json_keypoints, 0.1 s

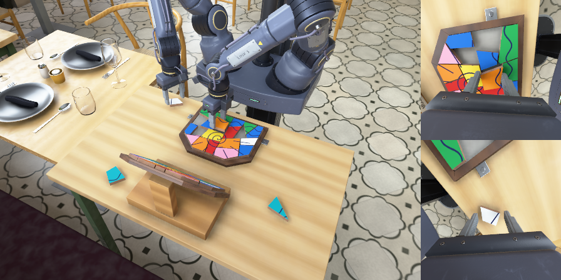R 300 -225 37, 0 0 -100, 92 -38 0, 59. L 342 -8 48, 0 0 -100, -98 18 0, 48. Base. Camera 1048 374 789, -60 -35 -72, -50 87 -1
{"right": {"points": [300.6, -225.2, 157.1, 263.9, -209.9, 37.2, 336.7, -240.0, 37.0]}, "left": {"points": [342.3, -7.9, 168.4, 308.8, -2.2, 48.4, 375.5, -14.3, 48.4]}, "base": [0.0, 0.0, 0.000]}

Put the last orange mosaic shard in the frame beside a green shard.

{"right": {"points": [300.7, -225.1, 155.8, 264.0, -209.8, 35.9, 336.8, -239.9, 35.7]}, "left": {"points": [342.2, -8.3, 167.2, 313.6, -3.7, 47.2, 370.6, -13.9, 47.2]}, "base": [-0.2, -0.1, 0.000]}
